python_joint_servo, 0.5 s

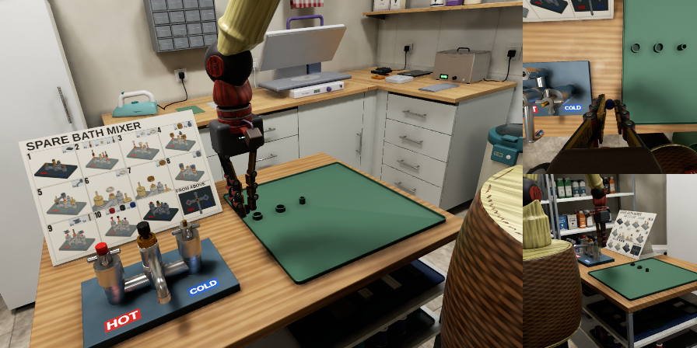R joints -28 19 38 89 -1 34 33, 517 262 143, 0 -1 -100, -8 -100 1, 17. Torso joints 371. Base. Camera -20 533 486, 78 -46 -42, -54 -84 -7
arm.servo_j([-0.496, 0.329, 0.658, 1.561, -0.012, 0.590, 0.583])
arm.gripper.move(0.017)
torso.move(0.371)
base.move(0.000, 0.000, 0.000)

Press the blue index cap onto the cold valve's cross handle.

arm.servo_j([-0.625, 0.431, 0.562, 1.398, 0.000, 0.745, 0.703])
arm.gripper.move(0.007)
